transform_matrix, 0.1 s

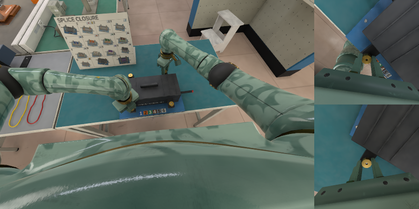R 560 -105 91, 1 1 -100, -72 69 0, 27. L 326 109 88, 0 -1 -100, 61 -79 1, 25. Base. Camera 103 -6 615, 40 -4 -91, -10 -99 0
right matrix: -0.690 -0.724 0.007 0.560 -0.724 0.690 0.008 -0.105 -0.011 0.000 -1.000 0.091; gripper: 0.027
left matrix: 0.793 0.609 0.002 0.326 0.609 -0.793 -0.007 0.109 -0.003 0.007 -1.000 0.088; gripper: 0.025
base: 0.000 0.000 0.000

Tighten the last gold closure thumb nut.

right matrix: -0.939 -0.342 0.013 0.560 -0.342 0.940 0.012 -0.104 -0.016 0.007 -1.000 0.088; gripper: 0.000
left matrix: 0.982 0.190 -0.002 0.326 0.190 -0.982 -0.007 0.109 -0.003 0.007 -1.000 0.087; gripper: 0.000
